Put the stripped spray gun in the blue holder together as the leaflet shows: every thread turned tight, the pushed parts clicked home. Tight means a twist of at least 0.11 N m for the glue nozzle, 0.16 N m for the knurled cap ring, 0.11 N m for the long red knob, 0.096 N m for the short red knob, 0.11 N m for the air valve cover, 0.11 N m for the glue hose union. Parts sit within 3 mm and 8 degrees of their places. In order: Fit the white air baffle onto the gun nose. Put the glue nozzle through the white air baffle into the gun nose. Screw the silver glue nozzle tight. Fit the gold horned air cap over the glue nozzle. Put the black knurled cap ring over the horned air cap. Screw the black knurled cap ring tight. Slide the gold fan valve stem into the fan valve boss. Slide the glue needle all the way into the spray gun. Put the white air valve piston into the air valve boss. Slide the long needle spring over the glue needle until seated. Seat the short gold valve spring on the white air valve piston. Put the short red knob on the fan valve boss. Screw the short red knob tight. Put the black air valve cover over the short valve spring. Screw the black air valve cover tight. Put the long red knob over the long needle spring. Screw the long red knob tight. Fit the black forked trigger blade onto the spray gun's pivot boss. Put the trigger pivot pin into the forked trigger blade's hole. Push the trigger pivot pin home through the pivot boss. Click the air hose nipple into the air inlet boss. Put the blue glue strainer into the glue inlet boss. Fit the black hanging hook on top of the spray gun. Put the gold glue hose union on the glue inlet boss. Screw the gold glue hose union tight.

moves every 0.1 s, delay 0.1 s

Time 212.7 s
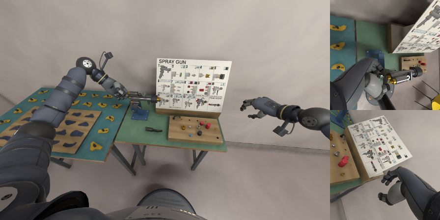C547 R604605341504591541449467579030t515524625i524569626m506569625r490540566l478539559e638557228 L454594357570541442491424435000t518464607i519445608m507456567r490459560l478459554e390583297

Lt499500500i500501500
Lt500502500i500498500
Lt500503500i499497500
Lt500505500i499493499m500500501l500500501
Lt500502500m500501503r500500502l500500502
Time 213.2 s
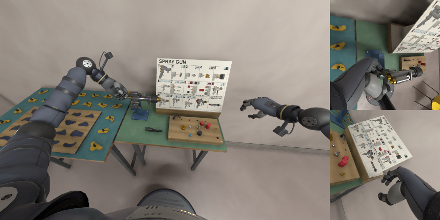C547 R604605341504591541449467579030t515524625i524569626m506569625r490540566l478539559e638557228 L454594357570541442491424435002t518466607i518443608m507456567r490459560l478459554e390583297

Lm500501504
Li500499500m500501504r500500502l500500502
L498500500r500500502
L494501499m500500502r500500502l500500502
L491501498r500500502
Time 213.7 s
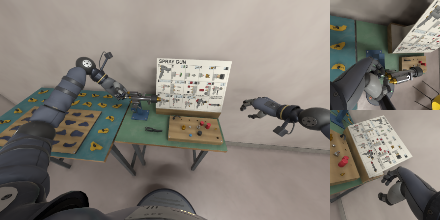C547 R604605341504591541449467579030t515524625i524569626m506569625r490540566l478539559e638557228 L453594357570542442491424435005t518468607i518438608m507457572r490459563l478459557e390583297

L490501498m499499502r500500502
L490502499l501501501
L490502499r500501501
L493501499500500501500r500501501
L497500499l501501501
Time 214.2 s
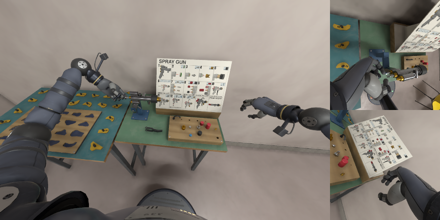C547 R604605341504591541449467579030t515524625i524569626m506569625r490540566l478539559e638557228 L448595356570541442492424435006t518468607i518438608m506456574r490460566l478460559e388582295

hold
hold
Lt500495500i500505500
hold
Li501505500
Li501505500
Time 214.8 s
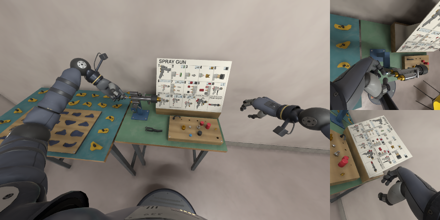C547 R604605341504591541449467579030t515524625i524569626m506569625r490540566l478539559e638557228 L447595356570542442492424435000t518464607i518442608m506456574r490460566l479461560e388582295

Li501505500
Lt500499500i500505500
Lt500498500i500504500
Lt500496500
L501500500t500495499
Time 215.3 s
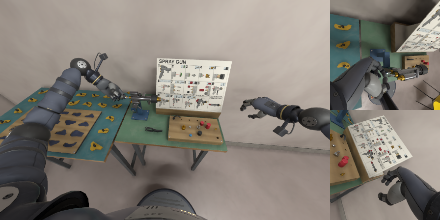C547 R604605341504591541449467579030t515524625i524569626m506569625r490540566l478539559e638557228 L447595356570542442492424435000t518461607i519448609m506456574r490460566l479461560e388582295

L502500500t500500499i500502499
L504500500t501498498i501504497m500500498r500500498l500500498
L504500500m500500497r500500497
L504500499t500497499m500500497r500500497l500500497
L504499499t500496498i500504498m500500497r500500497l501500497
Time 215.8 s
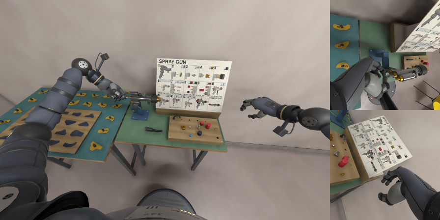C547 R604605341504591541449467579030t515524625i524569626m506569625r490540566l478539559e638557228 L449595356570542442492424435000t518460606i520449607m506456572r490460564l479461558e388582295

L504500499m500500497r500500497
L504500500i501504498m500500497r500500497l501499498
L503500500m500500497r500499497l500499498
Lm500500497
Lm500500497r500499498l500499498
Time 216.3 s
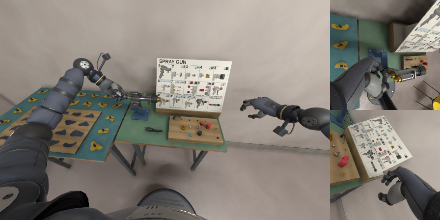C547 R605605341505591541449467580030t515524625i524569626m506569625r490540566l478539559e638557227 L451595356570542442492424435000t517460606i520450607m506456567r490460559l479460554e389583296

L501499499m500499498r500499498
L500499500t500498499i500502499l500499499
Lm500500501r500499500l500500501
Li500501499r500500501
Lt500498499m500501502r500500502
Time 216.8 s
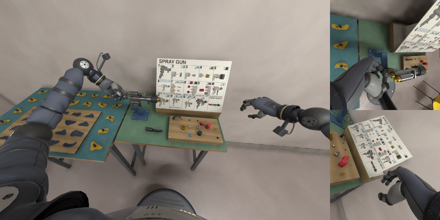C547 R604605341504591541449467579030t515524625i524569626m506569625r490540566l478539559e638557228 L450595356570542442492424435000t517460606i519449607m506456566r490459558l478459553e389583296

Lt500499499m500500502l500500501
hold
hold
hold
hold
Lt501500500i500499500m500500502r500500501l501501501
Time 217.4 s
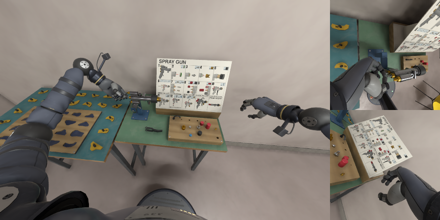C547 R605605341504591541449467579030t515524625i524569626m506569625r490540566l478539559e638557228 L450595356570542442492424435000t517461606i519449607m506456568r490459560l478459554e389582296

Lt500503500i499495500m500501503r500500502l500500502
Lt500506501i499491501m500501504l500500503
Li499491501m500501504r500500502l500500503
Lm500500502r500500502
Lt500502500i499497500m500500502
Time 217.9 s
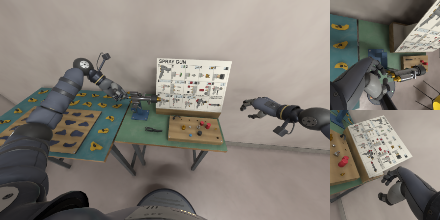C547 R604605341504591541449467579030t515524625i524569626m506569625r490540566l478539559e638557228 L450595356570542442492424435002t517466607i518440608m506457572r490459562l478460558e389582296

L492500503502504501500t500504500i499496500m500499502r500500502l500501501
L483499509506509503500
L494498520509514505500r500500502
L515499529512517507500r500501501l501500501
L536500529513517507500r500501501
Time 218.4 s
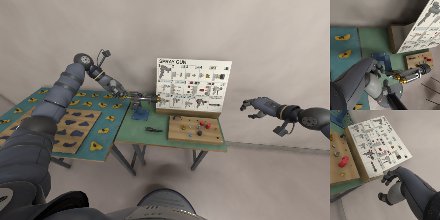C547 R605605341505591541449467579030t515524625i524569626m506569625r490540566l478539559e638557228 L449595364555554436483432429009t517470607i517435608m506456574r490459565l478461559e396579304

L548501524512515506500
L553502517511513506500
L553502511510511505500
L554504505510510505500e530496515
L555505502510510505500
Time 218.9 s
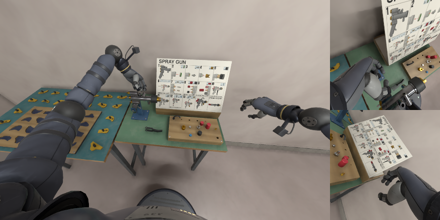C547 R605605341505591541449467580030t515524625i524569626m506569625r490540566l478539559e638557228 L472596372535569437472443422010t517470607i517435608m506456574r490460566l479461560e413576315

L555505499509509504500
L554505496509508503500
L553506492509508503500
L553507490509508503500
L552507488509508503500
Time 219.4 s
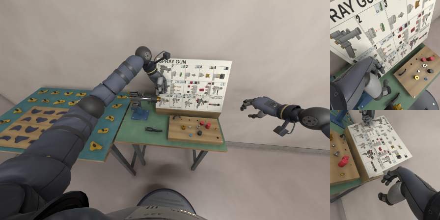C547 R605605341505591541449467579030t515524625i524569626m506569625r490540566l478539559e638557228 L505600369517583446461456419010t517470607i517435608m506456574r490460566l479461560e433575321

L552508486509508503500
L551509484509508503500e528499501
L550509482510508503500
L549510481510509503500
L549511479510509503500
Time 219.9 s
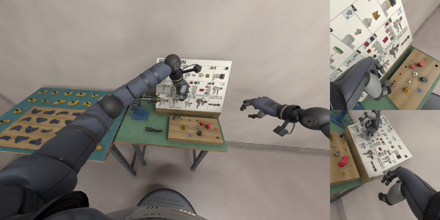C547 R605605341504591541449467580030t515524625i524569626m506569625r490540566l478539559e638557228 L529605362505591459452466419010t517470607i517435608m506456574r490460566l479461560e447575321

L548512478510509502500
L547513477511509502500e528494497
L546515475512510502500e524484499
L544516474512511502500e526479499
L540518475512511502500e528492494
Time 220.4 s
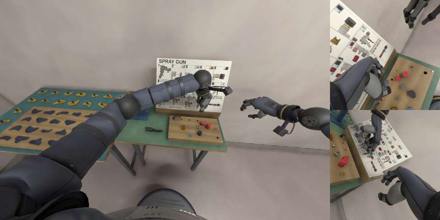C547 R604605341504591541449467580030t515524625i524569626m506569625r490540566l478539559e638557228 L557614348494598481437481425010t517470607i517435608m506456574r490460566l479461560e467570319

L537519476513512502500
L531520478514512501500
L524521482514512501500
L515520487512512501500
L508519491511512501500
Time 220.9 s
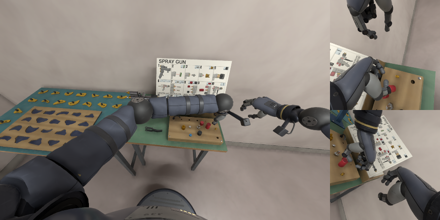C547 R604605341504591541449467580030t515524625i524569626m506569625r490540566l478539559e638557228 L572624339489599505423495437010t517470607i517435608m506456574r490460566l479461560e477572315

L503515495507508500500
L501510499
L499506501
hold
hold
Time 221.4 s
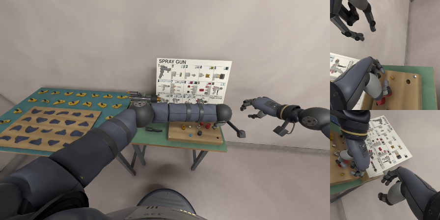C547 R604605341504591541449467579030t515524625i524569626m506569625r490540566l478539559e638557228 L573630338490598514417499444010t517470607i517435608m506456574r490460566l479461560e477576314

hold
L500507500
L500515500
L500519500
L500518500t500496500i500504500
L500513500t500495500i500505500e501503498
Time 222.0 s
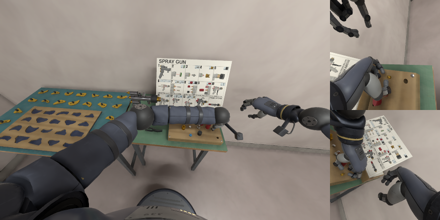C547 R604605341504591541449467580030t515524625i524569626m506569625r490540566l478539559e638557228 L573636338490598514417499444010t517470607i517435608m506456574r490460566l479461560e478580312

L500507500501500500500
L500503500i501505500
Li501505500
Lt500499500i500505500
Lt500498500i500505500
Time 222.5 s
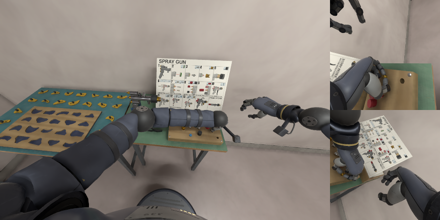C547 R604605341504591541449467579030t515524625i524569626m506569625r490540566l478539559e638557228 L574639338490598515417500444001t517465607i519443608m506456574r490460566l479461560e478580312

Lt500501499i500501499
Lt501498498i501503498m500500498r500500498l500500498
Lm500500497r500500497
L499500500m500500497l500500497
Li500503499m500500497r500500497
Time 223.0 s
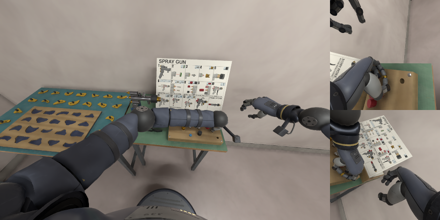C547 R604605341504591541449467580030t515524625i524569626m506569625r490540566l478539559e638557227 L574639338490598515417500444000t518465606i519444608m506456573r490460564l479461558e478580312

Lm500500497r500500497l500500498
L499499500t500498499i501504498m500500497l500500498
L499491500i501504498m500500497r500499497l501499498
L499482500499499499500m500500497l501499498
L497472502495494497500m500500497l500499498
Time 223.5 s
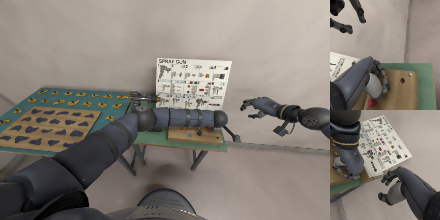C547 R604605341504591541449467580030t515524625i524569626m506569625r490540566l478539559e638557227 L573638338490598515417500444000t518465606i519444608m506456568r491460560l479460555e478579312

L494465506489488495500t500497499r499499498
L486462513485485494500i500504499m500499498l500499499e486480512
L478462519484483493500r499499499e478473516
L470464523484483493500e471476516
L464467524484484493500e466487513
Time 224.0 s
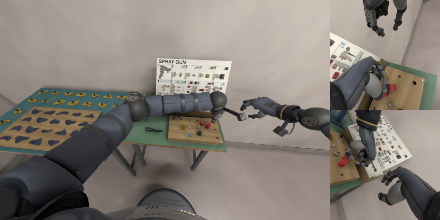C547 R604605341504591541449467579030t515524625i524569626m506569625r490540566l478539559e637557228 L568620342498600493431494428000t518465606i519445608m506455564r490458558l478459553e471571318

L461471525484486494500e466492510
L459475524485487494500
L457478523486488494500
L454482522487488495500
L453484521488489495500
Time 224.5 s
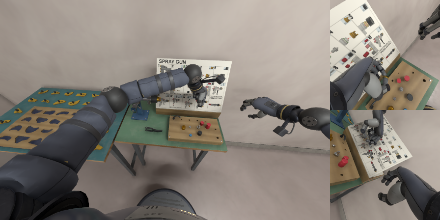C547 R604605341504591541449467579030t515524625i524569626m506569625r490540566l478539559e638557228 L545603356517592465453477415000t518465606i519445608m506455564r490458558l478459553e448566323

L452485519488489494500
L451487517488490494500e463500498
L450490516488490495500e464499496
L449491515488490495500e466502494
L448493513488490494500t500496499i501504497e466504492
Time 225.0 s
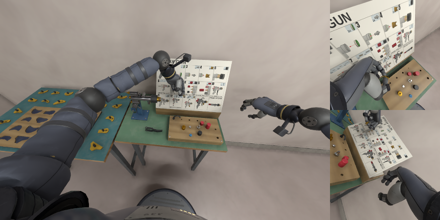C547 R604605341504591541449467579030t515524625i524569626m506569625r490540566l478539559e638557228 L521596364533581452466463414000t518465606i519445608m506455564r490458558l478459553e431567322

L447495510489491494500e465504490
L447496508489491495500e466505487
L447498506489490495500e468504487
L447499505489490494500e468504485
L447501502488490493500e468504483
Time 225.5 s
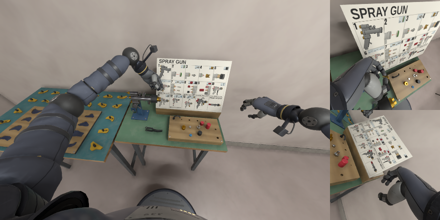C547 R604605341504591541449467579030t515524625i524569626m506569625r490540566l478539559e638557227 L493593370551565444477448418000t517465606i519445608m506455564r490458558l478459553e412569316

L447502499488490493500e469505481
L446504496489490493500
L446506494489489493500
L448508490488488492500
L450510487487488491500
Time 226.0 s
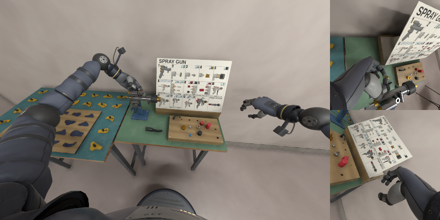C547 R604605341504591541449467579030t515524625i524569626m506569625r490540566l478539559e638557227 L465594369570545445485434427000t517465606i519445608m506455564r490458558l478459553e394572305

L455512483487487491500
L462512481486485490500
L476512479486484489500
L491512479486483490500
L505508485489486492500e484497476
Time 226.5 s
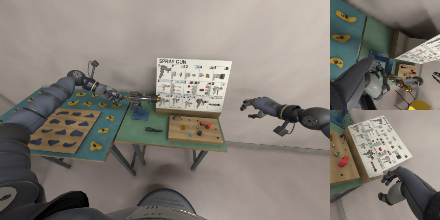C547 R605605341504591541449467579030t515524625i524569626m506569625r490540566l478539559e638557228 L444599361590518459489419442000t517465606i519445608m506455564r490458558l478459553e379576287

L514504492493491495500
L515502497497496497500
L510500499
L505500499500500500500
hold
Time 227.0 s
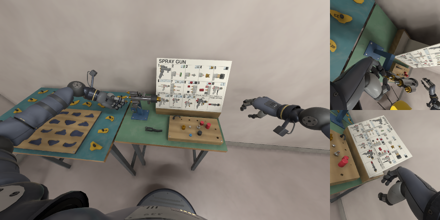C547 R604605341504591541449467579030t515524625i524569626m506569625r490540566l478539559e638557227 L448601356596505472490414450000t517465606i519445608m506455564r490458558l478459553e374575280

hold
hold
L501500500500495501500
L502500500500492501500
L502500500500494501500
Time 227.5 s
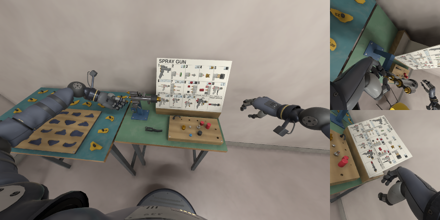C547 R604605341504591541449467580030t515524625i524569626m506569625r490540566l478539559e638557227 L449601356597506476493413450000t517465606i519445608m506455564r490458558l478459553e374575279

L503500500
L503501500
L504500500
L504500500
L503500499
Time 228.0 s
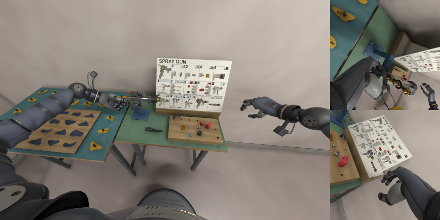C547 R604605341504591541449467580030t515524625i524569626m506569625r490540566l478539559e638557227 L451601356598507480496413450000t517465606i519445608m506455564r490458558l478459553e373574278

L503500499
L503500500
hold
L501500500
hold
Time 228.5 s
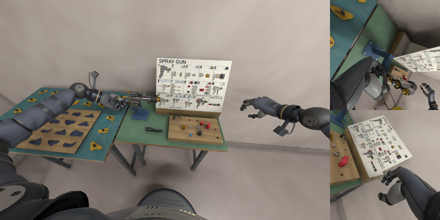C547 R604605341504591541449467579030t515524625i524569626m506569625r490540566l478539559e638557227 L452601356598507480496413450000t517465606i519445608m506455564r490458558l478459553e373575278

hold
L502499499
L503499499
L503500499
L502500499
L501500500
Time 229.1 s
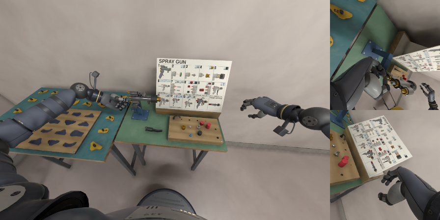C547 R604605341504591541449467579030t515524625i524569626m506569625r490540566l478539559e638557228 L454601356598507480496414450000t517465606i519445608m506455564r490458558l478459553e373575279

L501500500
L502500500
L502500499
hold
L502500499
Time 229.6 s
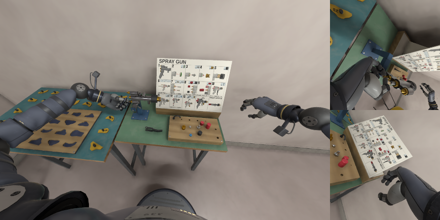C547 R605605341504591541449467579030t515524625i524569626m506569625r490540566l478539559e638557227 L454601356598507480496413450000t517465606i519445608m506455564r490458558l478459553e373575279

hold
L503499499
hold
hold
hold
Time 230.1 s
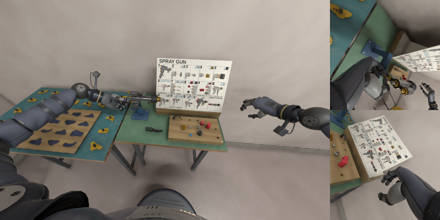C547 R605605341504591541449467580030t515524625i524569626m506569625r490540566l478539559e638557227 L454601356598507480496413450000t517465606i519445607m506455564r490458558l478459553e373575279

L501499500
L499499501
L501499501
L504500500
hold
hold
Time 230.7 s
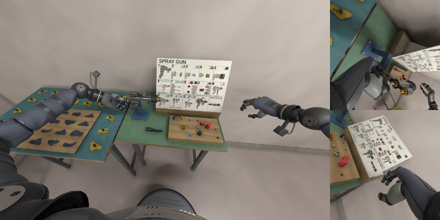C547 R605605341504591541449467579030t515524625i524569626m506569625r490540566l478539559e638557228 L454601356598507480496413450000t517465606i519445607m506455564r490458558l478459553e374575279

hold
hold
L502499500498500500500
L502499500486500501500
L502499500474500503500
L502500500469500503500
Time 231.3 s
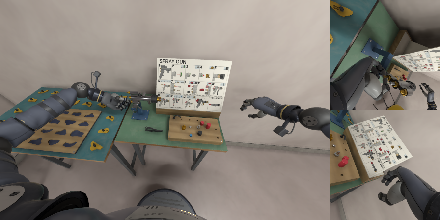C547 R605605341505591541449467579030t515524625i524569626m506569625r490540566l478539559e638557228 L455601356598505479496409458000t517465606i519445607m506455564r490458558l478459553e375575281

L503501500472500503500
L503501499494501501500
L502501500519501499500
L502500499530500498500
L501499499532500497500e485496476
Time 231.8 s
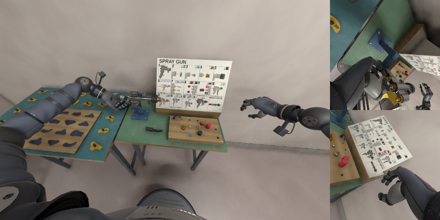C547 R605605341505591541449467580030t515524625i524569626m506569625r490540566l478539559e638557227 L455601356597504478498403477000t516465606i519446607m506455564r490458558l478459553e377576285

L499499500532500497500
L499498500532500497500
L500498500532499497500
L500498501528499497500
L499498501505500499500
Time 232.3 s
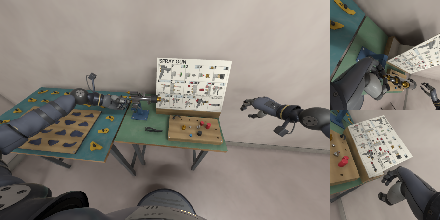C547 R605605341504591541449467580030t515524625i524569626m506569625r490540566l478539559e638557227 L455601356598510482493433426000t517464607i519445608m506455564r490458558l478459553e371575273

L500499501481500501500
L500501501470500503500
L500502500470500503500
L500501499482500502500
L500500498494500501500
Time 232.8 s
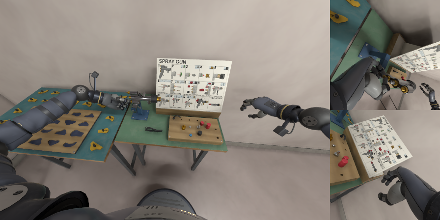C547 R604605341504591541449467579030t515524625i524569626m506569625r490540566l478539559e638557227 L455601357598507480495416446000t517464607i519445608m506455564r490458558l478459553e373575278

L500499499
hold
hold
Lt501497498i500503499
Lt500499500i500501500
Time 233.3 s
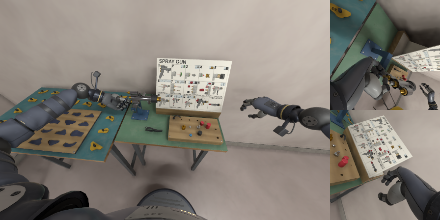C547 R604605341504591541449467580030t515524625i524569626m506569625r490540566l478539559e638557227 L455601356598507480496413450000t517464607i519445608m506455564r490458558l478459553e374575279

Lt500501500i500499500
Lt500502500i500498500
Lt500504501i500497500
Lt500504500i500497500
Lt500502500i499496500m500501502r500501502l500501501
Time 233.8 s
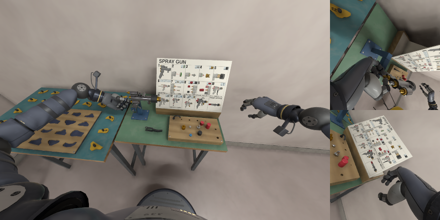C547 R604605341504591541449467579030t515524625i524569626m506569625r490540566l478539559e638557228 L455601356598507480496413450003t517467607i519443608m506455564r490458558l478459553e374575279

Lt500499499m500501505r500502503l500502503
Lm500501507r501503504l500501502
L496500500m500500506r500502503l500500502
L491500500m500500502r500500502l500500502
L489500500m500500502r500500502
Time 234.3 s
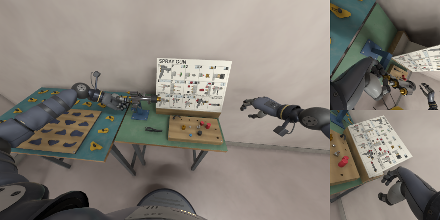C547 R604605341504591541449467579030t515524625i524569626m506569625r490540566l478539559e638557227 L454601356598507480496413450005t517468606i518439608m506457571r490461562l478460555e373575279

L490500500m500500502r500500502l500500502
L494500500r500500502
Lm500500502l501500502
Lr500499502l501501502
Lt500496500i500505500
Lt500495500i501505500
